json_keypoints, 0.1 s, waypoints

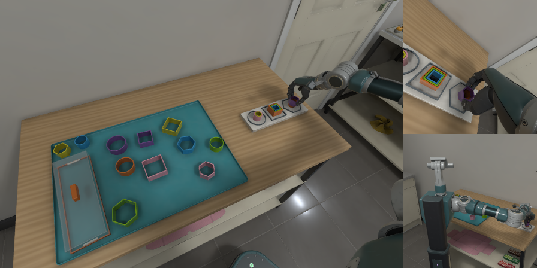R 386 -620 877, 0 0 -100, 89 -45 0, 31, tips 15 23 124, 23 69 126, 6 70 125, -10 42 56, -22 42 51. Base. Camera 289 151 1493, 36 -47 -80, -77 -64 3
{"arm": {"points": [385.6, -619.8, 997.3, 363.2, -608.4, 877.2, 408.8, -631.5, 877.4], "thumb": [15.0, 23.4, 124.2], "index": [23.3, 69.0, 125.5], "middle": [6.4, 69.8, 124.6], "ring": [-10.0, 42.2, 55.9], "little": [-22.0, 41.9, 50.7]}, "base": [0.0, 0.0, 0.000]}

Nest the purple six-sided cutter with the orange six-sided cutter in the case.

{"arm": {"points": [385.9, -619.8, 992.5, 370.2, -611.7, 872.4, 402.5, -628.1, 872.5], "thumb": [16.0, 35.2, 121.7], "index": [22.7, 63.4, 124.0], "middle": [6.2, 65.8, 123.3], "ring": [-9.6, 41.0, 57.3], "little": [-21.6, 41.9, 50.5]}, "base": [-0.2, 0.4, -0.001]}
